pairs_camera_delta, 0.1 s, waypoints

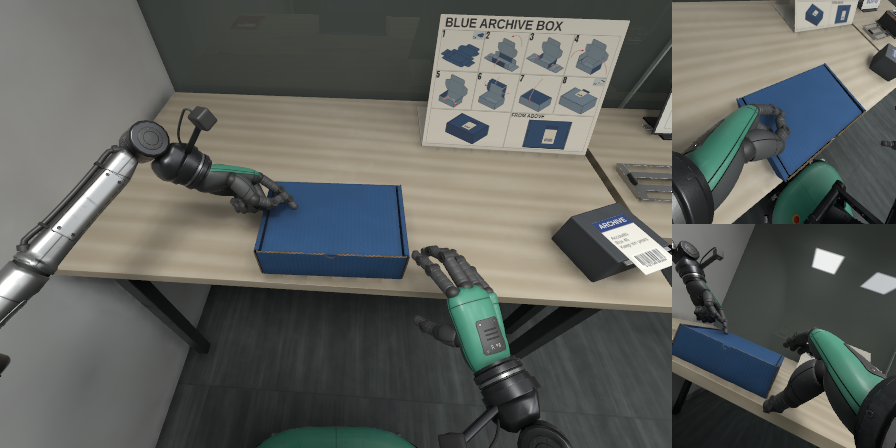R 130 101 480, -38 -19 90, -2 -98 -21, 94, tips 15 -7 124, 21 101 125, 4 103 125, -13 104 122, -28 103 103. L -115 -5 556, 53 82 19, -38 44 -82, 0, tips 32 -78 94, 28 -110 122, 6 -40 64, -10 -38 59, -22 -37 54. Base. Head 0 45. Camera 1296, 0 -62 -78

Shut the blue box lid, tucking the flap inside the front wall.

R: position x=+94 y=+1 z=+4 rotation rx=-0.1 ry=-0.6 rz=-0.3 grip=-31 thumb thumb_x=+0 thumb_y=+18 thumb_z=+0 index index_x=+0 index_y=-17 index_z=+0 middle middle_x=+0 middle_y=-16 middle_z=+0 ring ring_x=+0 ring_y=-15 ring_z=+0 little little_x=+0 little_y=-9 little_z=+5 | L: position x=+0 y=-18 z=-26 rotation rx=-0.8 ry=-1.0 rz=+0.0 thumb thumb_x=+0 thumb_y=+0 thumb_z=+1 index index_x=-2 index_y=-7 index_z=-3 middle middle_x=+0 middle_y=+0 middle_z=+0 ring ring_x=+0 ring_y=+0 ring_z=+0 little little_x=+1 little_y=+0 little_z=+0 | base forward=+0 left=-1 turn_left=+0.0 | head pan=+0.2 tilt=-0.1
